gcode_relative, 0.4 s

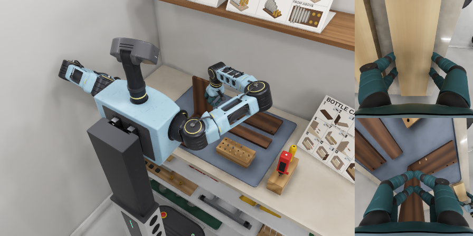R 480 -54 238, 9 15 -98, -86 52 0, 0, tips 18 -7 130, 19 7 130, -19 6 131, -19 -7 130. L 313 467 25, 0 0 -100, -100 -5 0, 62, tips 19 38 130, 19 -41 131, -19 -40 131, -19 39 131. Base. Camera -506 -671 1291, 53 47 -71, 60 -80 -8

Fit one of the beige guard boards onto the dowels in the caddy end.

T2 G91 G1 X-0.5 Y0.2 Z36.8 A0.0 B0.0 C0.0 S47.8
